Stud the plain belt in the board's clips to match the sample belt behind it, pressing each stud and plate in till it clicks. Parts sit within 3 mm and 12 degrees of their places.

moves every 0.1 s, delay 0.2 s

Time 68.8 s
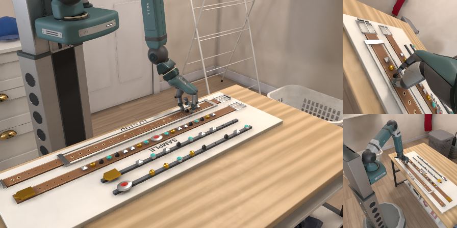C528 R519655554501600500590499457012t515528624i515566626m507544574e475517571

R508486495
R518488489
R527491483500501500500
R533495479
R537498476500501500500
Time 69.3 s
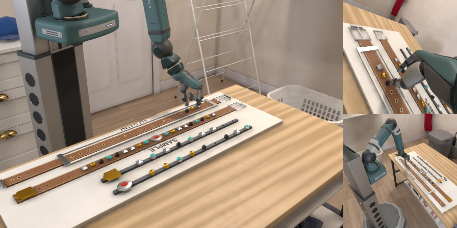C528 R525649551501600499590499457014t515527624i515567626m507544574e473512572

R539500475
R538500475
R538499475500501499500
R539499475
R539500475
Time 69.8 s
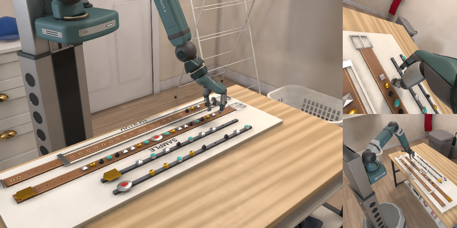C528 R547648537500600500589500455014t515527624i515567626m507544574e476522569

R538501476
R534502478500501499500
R529503481
R521505487
R512507493
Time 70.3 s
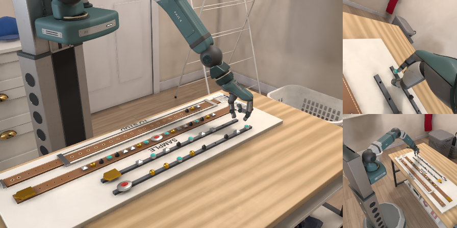C528 R567649525500600500589500453014t515527624i515567626m507544574e480539566

R505506497
R501503499
hold
hold
R500506500
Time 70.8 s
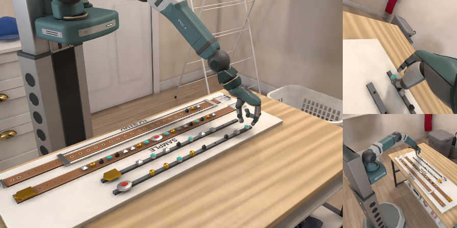C528 R571651523501600500589499454014t515527624i515567626m507544574e481545565

R500511500
R500510500
R500506500
R499504500
hold
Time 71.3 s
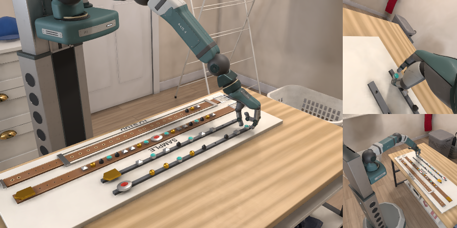C528 R571655523501600500589499454014t515527624i515567626m507544574e481549565

hold
Rt500505500i500494500
hold
Rt500505500i500493500
Rt500504500i501493500
Rt500501500i501497499
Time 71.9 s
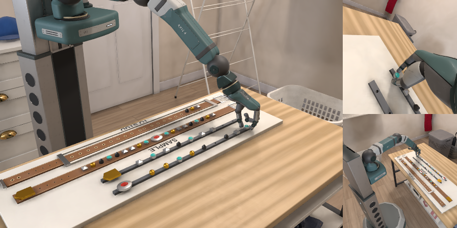C528 R570655523501600500589499453008t515530624i515562626m507544574e481549565

Rt500504499i501495498m500500498
R500499500m500500497
R500495500t500506499i500494499
R499490500m500500497
R496487502
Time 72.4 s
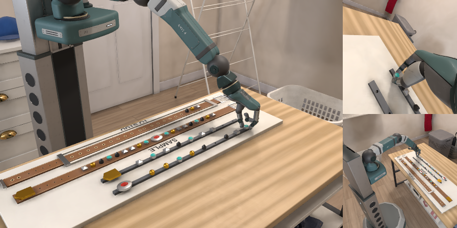C528 R570655523501600500589499453006t515531625i516560626m507544573e481549565

R491486504i501494498m500500497
R481488510
R471492514
R463496518
R458499520
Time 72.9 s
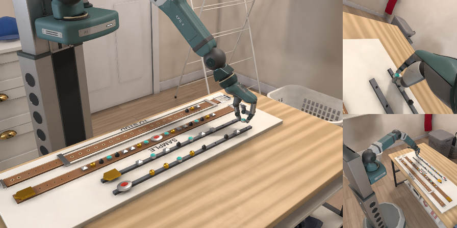C528 R564649526501600499589499453006t515531625i516560626m507544569e479534566

R456500521
R457500521501500501500
R457501521
R457501521501501501500
R456501522
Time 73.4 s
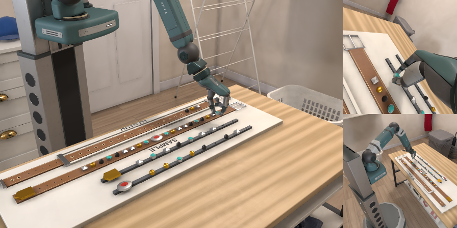C528 R544648535501600499588498453006t515531625i516560626m507544568e475520568

R457501521
R461503519
R467506516
R478511511
R487514506500500500500
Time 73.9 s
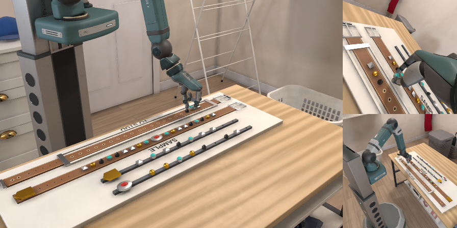C528 R518649548501600500588499452006t515531625i516560626m507544568e471511569

R494513502
R498510500
R500506500
R500503500
Rt501506498
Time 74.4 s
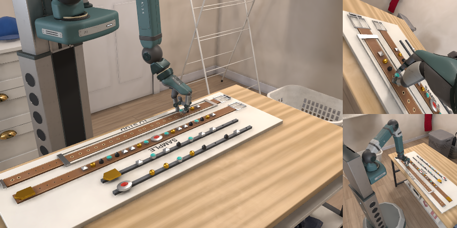C528 R513654550501600499588499452006t515531625i516560626m507544568e472515568

hold
hold
R501500500
R501501500t501505499i501496499
Rt500502500i500499500
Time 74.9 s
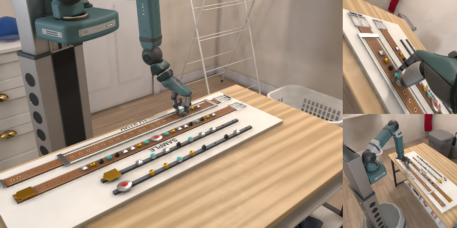C528 R513655550501600499588499452006t515531625i516560626m507544568e473516568

Rt500499500i500501500
Rt500497500i500503500
Rt500495500i499505500
Rt500493499i499508499m500500502
Rt500495500i500505500m500499503
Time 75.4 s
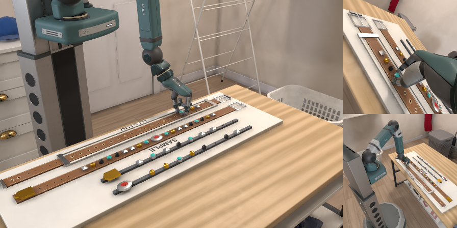C528 R513655550501600499588499452009t515529625i516562626m507544568e473516568

Rt500499500m500499504
Rt500502500m500499503
hold
R500499500m499501502
R500495500
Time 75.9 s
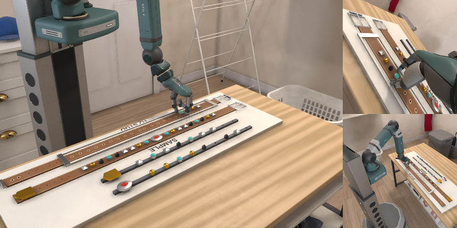C528 R513656550501600499588499452015t515526624i516568626m507543573e473516568

R501490500i500497499
R503487496t500504499i500494498m500500499
R507486491500501500500t499500500i500498500m500500501
R515488482500502500500t500503499i500497499m500500499
R522492473500503500500t500502500i500498500m500500498
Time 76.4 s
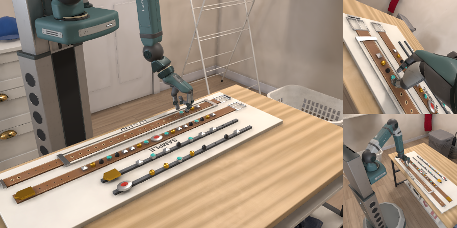C528 R515650548501600499588499452011t515528624i516564625m506544573e471512568

R528496465500503500500m500500497
R531498461500504500500m500500497
R533499459500504500500t499498501i499503501m500500502
R533500459500503500500m500500502
R532500459500503500500t500499500
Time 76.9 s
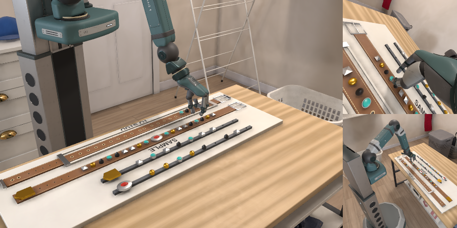C528 R529648532501600500585499447008t515530624i516562625m506544571e470515565

R532500459m500500502
R529501463499502499500
R525503468499502499500
R517505478
R510507487
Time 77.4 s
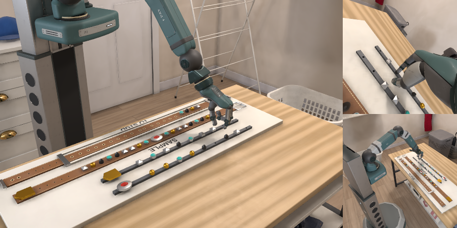C528 R546649511500600500582500443011t515528624i515566626m506543574e473528558

R504506494
R501504498
R500501500
hold
hold
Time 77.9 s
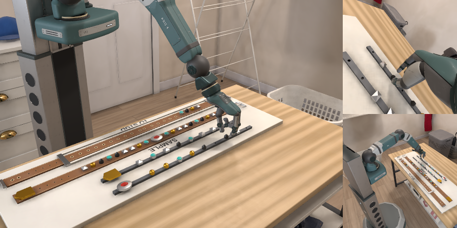C528 R551651506500600499582499442011t515528624i515566626m506543574e474537556

hold
R499505500
R499510500
R500510500
R500507500
R500504500
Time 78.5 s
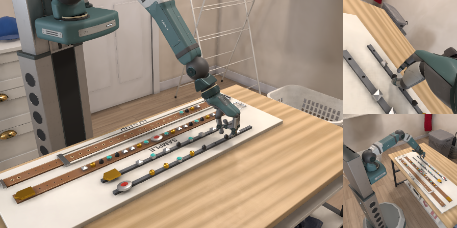C528 R550653506500600499582499442011t515528624i515566626m506543574e474538556

hold
R500500500
Rt500504501i501494500
hold
Rt500504500i501493500
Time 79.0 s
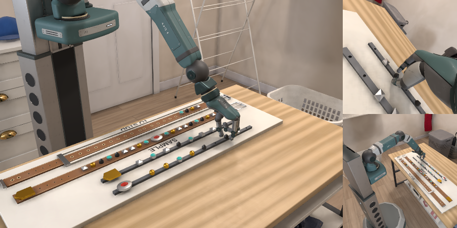C528 R550655506501600499582499442011t515528624i515565626m506543574e474540556

Rt500506500i500493500
Rt500504500i500495500
Rt500505499i500495498m500500499
R500500500t500505498m500500497
R500495500
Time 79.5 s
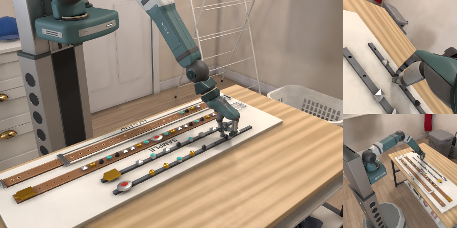C528 R550655506501600499582499442004t515532625i516559627m506543574e474540556

R499489500m500500497
R496486503m500500497
R492486508
R483489516
R474492524
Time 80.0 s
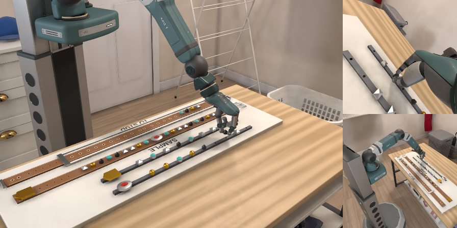C528 R549651507501600499582499442003t515533625i516559626m506544570e474536556

R468496531500499500500
R464499536
R462500537501498501500
R462500537
R462500537501498501500
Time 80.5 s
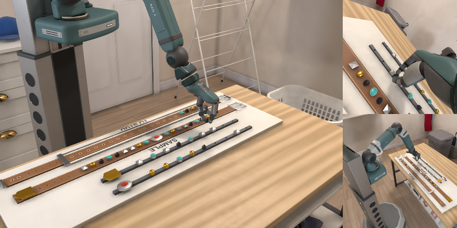C528 R531648524501600499583498444003t515533625i516559626m506544569e470518561

R462501536500498501500
R466504533500498500500
R471507529
R480510520501499501500
R489513511
